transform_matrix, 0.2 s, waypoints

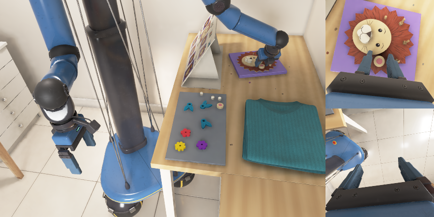R 430 -302 203, 9 4 -99, 76 -64 5, 94. L 219 653 44, -47 24 -85, 45 89 0, 40. Base. Camera 977 -297 794, -67 33 -67, 50 86 -8
right matrix: 0.638 0.765 0.093 0.430 0.765 -0.643 0.037 -0.302 0.088 0.047 -0.995 0.203; gripper: 0.094
left matrix: -0.755 0.453 -0.474 0.219 0.384 0.892 0.240 0.653 0.531 -0.001 -0.847 0.044; gripper: 0.040
base: 0.000 0.000 0.000

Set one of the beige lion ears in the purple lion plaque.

right matrix: 0.638 0.765 0.093 0.430 0.765 -0.643 0.037 -0.301 0.088 0.048 -0.995 0.203
left matrix: -0.757 0.452 -0.472 0.220 0.383 0.892 0.240 0.653 0.530 0.001 -0.848 0.045; gripper: 0.041
